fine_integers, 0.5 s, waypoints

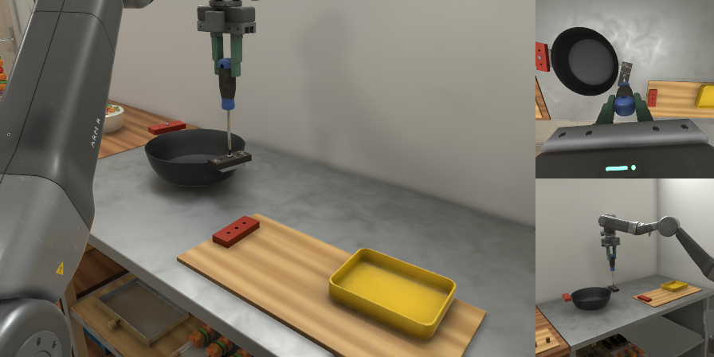R 188 675 1142, 0 0 -100, 85 -52 0, 32. Base. Camera 295 -232 1312, -2 91 -41, 100 3 1
18772,67522,114229,27377,15301,1,3230,0,0,0

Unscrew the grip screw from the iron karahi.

18772,67480,114782,29418,10899,35,2294,-9,10,1
